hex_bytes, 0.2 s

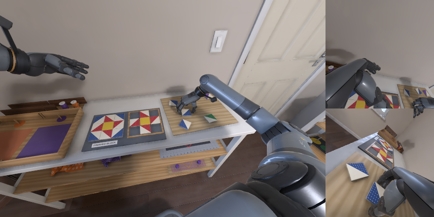R 145 506 519, 0 100 3, -100 0 -4, 63, tips 17 5 124, 27 85 125, 6 83 125, -13 40 67. L -290 192 399, 77 58 25, 42 -17 -89, 96, tips 17 13 122, 29 -106 124, 6 -107 125, -18 -107 121. Camera 530, 0 68 73, 100 0 0

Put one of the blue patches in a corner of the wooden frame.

80080080080080080067980180E8007FF7EE8008007D8800800800800800800800800800800000800800800800800800800800800800800800
